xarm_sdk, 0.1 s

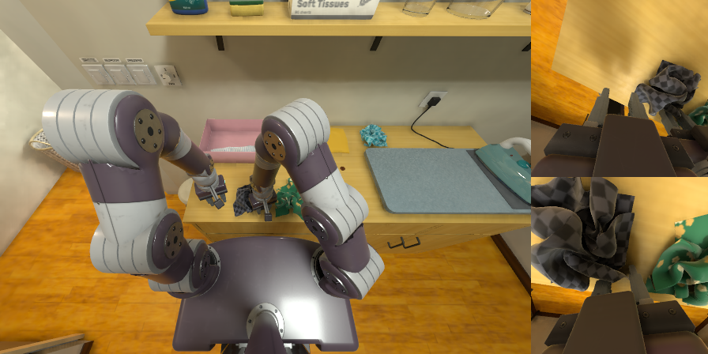R 297 10 892, 0 0 -100, 38 -92 0, 34. L 302 184 963, 0 0 -100, 35 -94 0, 36. Base. Head 0 57. Camera 11 1 1581, 54 0 -84, 0 -100 0
right.set_servo_cartesian([297.2, 10.5, 892.3, 179.9, 0.0, 22.6])
right.set_gripper_position(308)
left.set_servo_cartesian([302.3, 183.8, 963.3, -180.0, 0.0, 20.3])
left.set_gripper_position(330)
base.move(0.0, 0.0, 0.0)
head.move(0.1, 57.3)

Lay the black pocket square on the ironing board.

right.set_servo_cartesian([297.1, 11.0, 892.6, 179.9, 0.1, 22.6])
right.set_gripper_position(252)
left.set_servo_cartesian([302.3, 183.7, 963.2, -180.0, 0.0, 20.3])
base.move(0.1, 0.1, 0.0)
